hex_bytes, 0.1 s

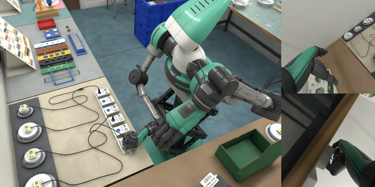R -49 1034 654, -100 2 8, -8 -1 -100, 0, tips 18 36 106, 18 57 109, 7 45 63, -10 42 56, -22 42 51. L 125 583 395, 0 100 0, 90 0 43, 96, tips 15 12 123, 21 -106 124, 4 -106 125, -13 -107 122, -28 -104 102. Base. Camera 1089, 3 72 69, 100 -5 0

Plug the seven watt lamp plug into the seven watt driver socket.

800800800800800800FEA800800800800800800800800800800800800800800800800800800800800800000800800800800800800800800800800800800800800800800800800
